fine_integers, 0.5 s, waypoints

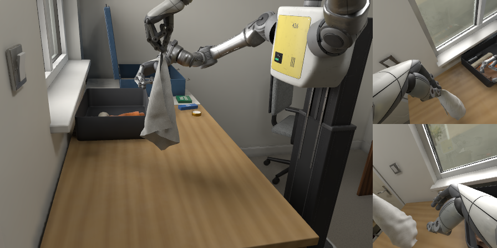R 637 -91 262, 2 83 -56, 100 -2 0, 41, tips 14 22 134, 26 79 136, 7 80 136, -11 43 72. L 640 143 433, -12 -16 -98, -99 9 10, 0, tips 17 -44 135, 25 -53 135, 7 -49 134, -11 -46 60. Base. Camera 791 1065 551, -24 -90 -36, -97 23 5
63717,-9123,26164,-16513,-16129,-8810,4099,1390,2234,13445,2556,7940,13563,691,7966,13557,-1067,4346,7150,63952,14267,43302,19905,-21666,623,0,1730,-4354,13504,2458,-5333,13545,651,-4935,13424,-1106,-4624,6019,0,0,0

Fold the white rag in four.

63774,-8925,26163,-16515,-16133,-8803,4115,1353,2217,13442,2554,7946,13561,688,7972,13554,-1069,4345,7160,63933,14285,43305,19901,-21668,642,0,2103,-7436,12086,2067,-3711,12866,470,-3718,12694,-1102,-4581,6032,1,-5,0
